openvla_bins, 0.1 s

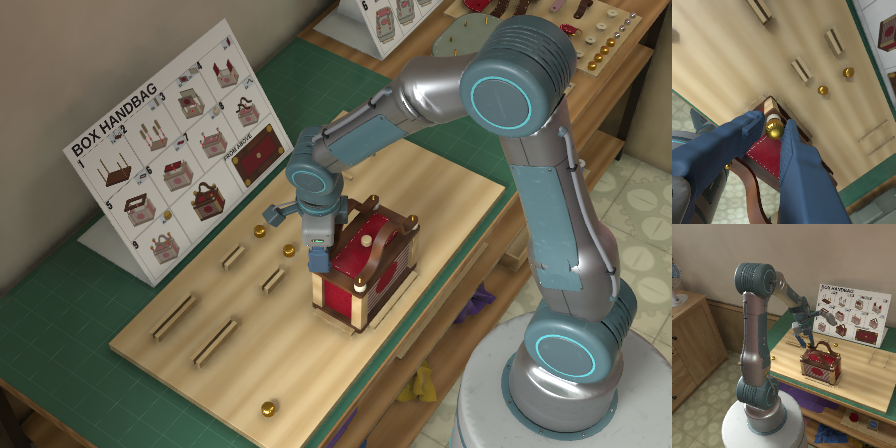R -26 38 1590, 0 51 86, 1 -86 51, 25. Camera 1404, 0 -65 -76

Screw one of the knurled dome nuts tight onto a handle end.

126 127 127 128 108 104 72
